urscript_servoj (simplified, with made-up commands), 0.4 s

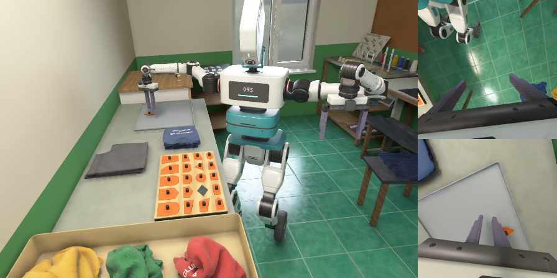R joints 85 139 -84 81 -86 93 -55, -23 -721 879, 1 1 -100, -4 -100 -1, 27. L joints 161 84 -131 112 -72 115 -129, 320 430 1015, 0 0 -100, -35 94 0, 128. Torso joints 275. Base. Camera 1416 368 1529, -80 -38 -46, -40 91 -4
right: servoj([1.4853, 2.4221, -1.4688, 1.4156, -1.5043, 1.6304, -0.9604])
right: rq_move(202)
left: servoj([2.8172, 1.4654, -2.2897, 1.9628, -1.2531, 2.0084, -2.2564])
left: rq_move(0)
set_torso([0.275])
set_base([0.000, 0.000, 0.0000])

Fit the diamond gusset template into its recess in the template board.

right: servoj([1.5289, 2.2564, -1.5747, 0.8995, -1.5304, 1.5576, -1.3179])
left: servoj([2.8192, 1.4610, -2.2878, 1.9586, -1.2499, 2.0113, -2.2571])
set_torso([0.273])
set_base([0.000, 0.000, -0.0002])
